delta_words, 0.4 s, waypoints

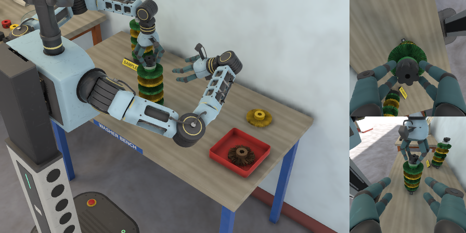R 30 944 1357, -72 47 51, 57 0 82, 67, tips 19 -41 131, 19 42 131, -19 42 131, -19 -42 131. L -110 985 1490, 0 100 0, -90 0 -43, 44, tips 19 30 131, 19 -30 131, -19 -30 131, -19 30 131. Base. Camera 1244, 0 66 75, 100 0 0

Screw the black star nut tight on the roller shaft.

R right 0 open 1t500500500i500500500m500500500r500500500 L up 1 ccw 63 close 1i500500500m500500500r500500500 B500500500
